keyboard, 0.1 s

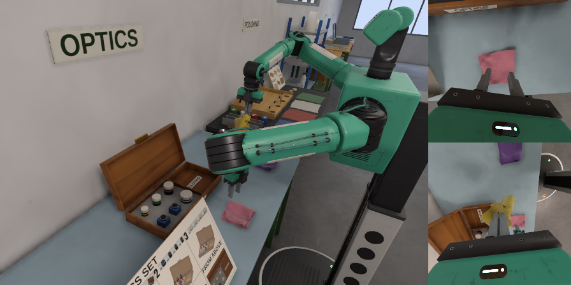R 185 462 1129, -1 100 0, 90 1 -43, 2. L 131 720 871, 0 100 0, 67 -1 74, 39. Base. Camera 829, 3 48 88, 100 -6 0

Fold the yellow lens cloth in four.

R> x1
